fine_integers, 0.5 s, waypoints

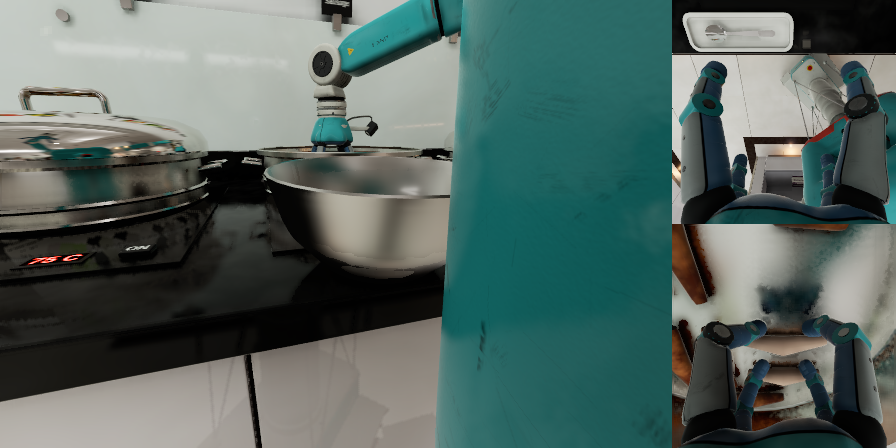R 417 -574 903, 0 -1 -100, 1 100 -1, 50, tips 0 -32 123, 32 0 123, 0 32 123, -32 0 123. L 419 -2 1173, 0 0 -100, 0 -100 0, 126, tips 0 73 123, 73 0 123, 0 -73 123, -73 0 123. Camera 124 -81 992, 47 -82 -31, -87 -50 0
41662,-57372,90275,114,31414,-96,5033,0,-3169,12280,3220,0,12277,0,3204,12309,-3186,0,12340,41899,-158,117334,31413,2,-28,12610,0,7273,12311,7279,0,12308,0,-7279,12309,-7281,0,12308

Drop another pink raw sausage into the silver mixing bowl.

41659,-57323,88917,118,31395,-88,3773,0,-2728,12277,2803,0,12274,0,2609,12207,-2591,0,12221,41883,-155,117342,31413,4,-16,12610,0,7273,12311,7279,0,12308,0,-7279,12309,-7281,0,12308
